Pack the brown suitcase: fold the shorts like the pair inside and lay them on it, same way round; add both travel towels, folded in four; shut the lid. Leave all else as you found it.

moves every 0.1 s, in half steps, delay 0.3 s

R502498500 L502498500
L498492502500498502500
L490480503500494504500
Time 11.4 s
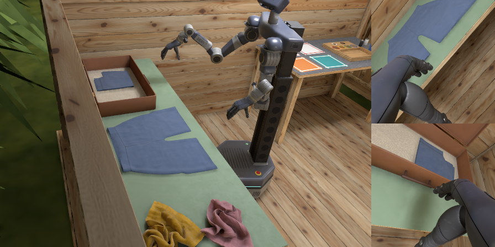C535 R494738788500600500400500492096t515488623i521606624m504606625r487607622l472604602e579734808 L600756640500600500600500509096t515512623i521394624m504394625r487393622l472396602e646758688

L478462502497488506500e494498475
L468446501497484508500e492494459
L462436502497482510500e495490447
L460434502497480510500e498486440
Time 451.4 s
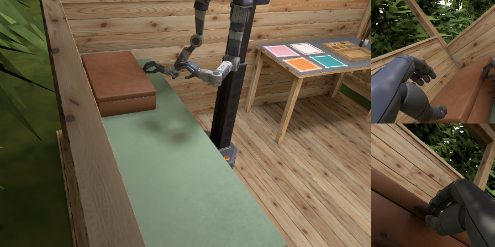C535 R451760775412531463471405488005t515539623i521558626m503559626r488557622l473553609e540706803 L516713685439564547551577461055t515488624i521418625m504418625r488418621l473419611e591706716

hold
Rt500514494i499489496
R501506508t500507498i500495499m500497499r500498499
R499502508t500499500i501500500m500501500r500501500
R499500508t500498500i500502500m500502500r500502500l500502500
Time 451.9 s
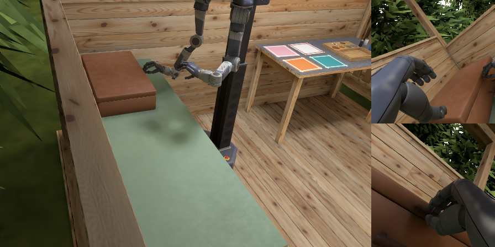C535 R451761775412531464472405488005t515540623i521559626m503559626r488558622l473553609e539706802 L516713685439564547551577461055t515488624i521418625m504418625r488418621l473419611e591706715

Rt500498500i500503500m500503500r500503500l500504500
Rt500497500i499503500m500503500r500504500l500505500
Rt500491500i500508499m500507499r500508500l500512500
R502500498t500488500i500509499m501508499r500510500l500516500 L502500502
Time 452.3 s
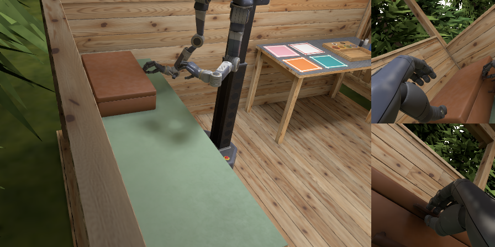C535 R451761776412532464470405488009t515537624i521561626m503562627r487560622l473554609e542706804 L516713685439564547551577461055t515488624i521418625m504418625r488418621l473419611e591706715

Ri500506499
Rt500494501l500507500
hold
hold
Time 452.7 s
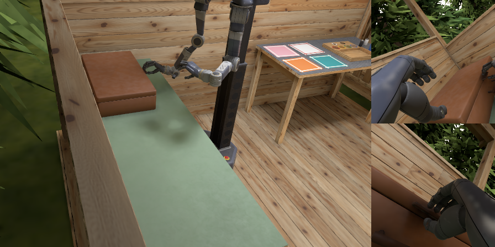C535 R451761776413533464470405488023t515530624i521568626m503568626r487568622l473566610e541706804 L516713686439564547551577461055t515488624i521418625m504418625r488418621l473419611e591706716

R508498503
R515496508
R525494512
R531492515
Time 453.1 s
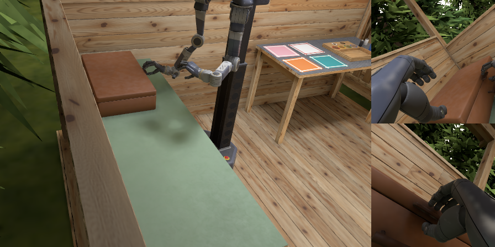C535 R451761776413533464470405488032t515524625i521570625m504571626r487571622l473572610e541706804 L516713686439564547551577461055t515488624i521418625m504418625r488418621l473419611e591706716

R533490515
R531492513
R525496512
R517496510
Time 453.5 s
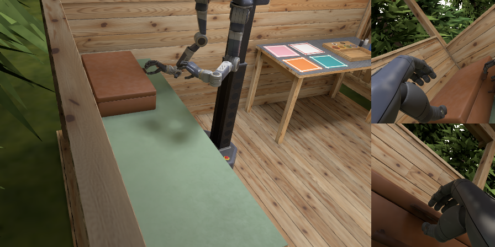C535 R456760778413533464470405488032t515524625i521570625m504571626r487571622l473572610e547706814 L516713685439564547551577461055t515488624i521418625m504418625r488418621l473419611e591706716

R510496505
hold
hold
R502500502
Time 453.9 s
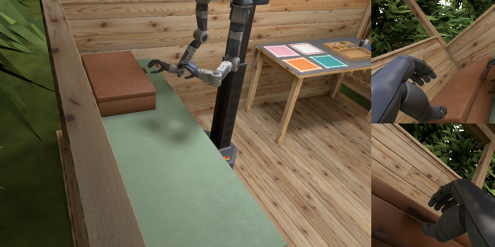C535 R461759780413533464470405488032t515524625i521570625m504571626r487571622l473572610e547705827 L516713686439564547551577461055t515488624i521418625m504418625r488418621l473419611e591706716

hold
R502496502t500497500i500503500m500503500r500503500l500504500 Lt500504500i500496500m500496500r500495500l500497499
R504486502502500496500t500488500i500511500m500511500r500511500l500510500 Lt500513500i500488500m500488500r500487500l500490497
R508472505505500490500t500480500i500519500m500519500r500515500l500519499 Lt500520499i500480500m500480500r500480500l499479492
R517454508506500484500t500475500i500524500m500522500r500519500l500522495 Lt500519499i500484500m500481500l499481493
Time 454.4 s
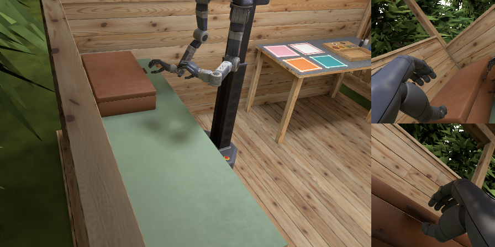C535 R461759781413533464470405488032t515524625i521570625m504571626r487571622l473572610e547705827 L516713686439564547551577461055t515488624i521418625m504418625r488418621l473419611e591706716

R523442510508500481500t500475498i500524499m500525500r500523499l500518493 Li500491499r500491500l499488495
R525436508510500479500 Lt500505499i500496499r500494500l499493496
R522432506508500479500m500509499r500510499e546454567
R520430506508500479500r500505500l499506497 Ll499497498
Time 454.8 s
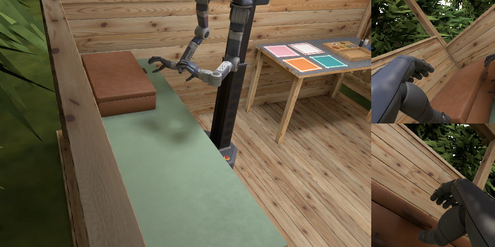C535 R463753782415540465463408485070t515504625i521590626m504589626r487587622l472592608e551701840 L516713685439564547551577461093t515507624i521398625m504399626r488399622l473403606e591706716

R520434506508498479500l499506497
R518446506506498484500
R514462503503500490500
R506480503503500494500
